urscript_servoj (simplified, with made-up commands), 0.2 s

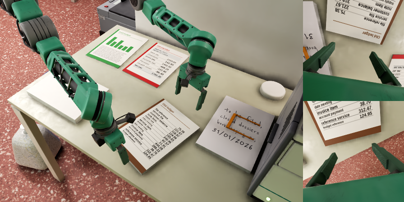R joints 9 5 47 40 150 113 49, 537 -289 76, 1 12 -99, 100 -9 0, 104. L joints -14 26 19 47 151 111 63, 569 67 75, -1 -12 -99, -100 9 0, 104. Torso joints 491. Base. Camera 940 -538 801, -47 50 -73, 72 69 0
right: servoj([0.1542, 0.0846, 0.8205, 0.6969, 2.6211, 1.9685, 0.8635])
right: rq_move(0)
left: servoj([-0.2399, 0.4483, 0.3348, 0.8234, 2.6347, 1.9346, 1.0936])
left: rq_move(0)
set_torso([0.491])
set_base([0.000, 0.000, 0.0000])

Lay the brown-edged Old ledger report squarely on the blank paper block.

right: servoj([0.1545, 0.1263, 0.7251, 0.6701, 2.6795, 1.8516, 0.9115])
left: servoj([-0.2399, 0.4957, 0.2518, 0.7613, 2.7015, 1.7970, 1.1497])
